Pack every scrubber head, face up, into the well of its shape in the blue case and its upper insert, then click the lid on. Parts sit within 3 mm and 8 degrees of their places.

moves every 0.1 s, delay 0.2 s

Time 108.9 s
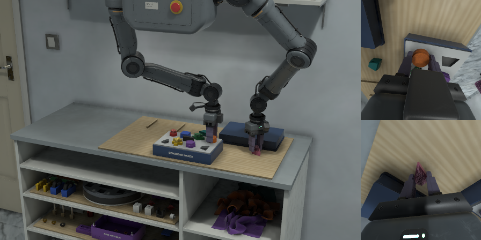C520 R583725773500600500411500454030e612604724 L534714775500600500462500408043e450628775

L500501500
L501498500
L501489500
R500498500 L499480501
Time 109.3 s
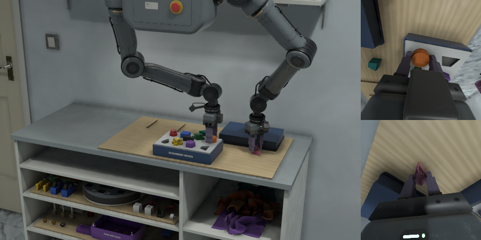C520 R583725773500600500411500454030e612604724 L534714775500600500462500408048e450628775

R500489500 L495477506500501500500
R498477500500499500500 L490480513
R489462500500492500500e514484498 L480489526500503500500
R477452500499484500500 L470497538500505501500
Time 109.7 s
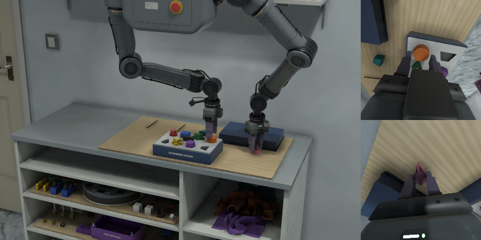C520 R583721773500600500411500454030e615602723 L533705777501600500461500408048e445629772

R461458501499475500500 L465501545500506501500
R449471500500467500500 L464501547500508500500
R441485500500462500500 L462500548500510500500
R439496500499461500500 L462500548500511500500
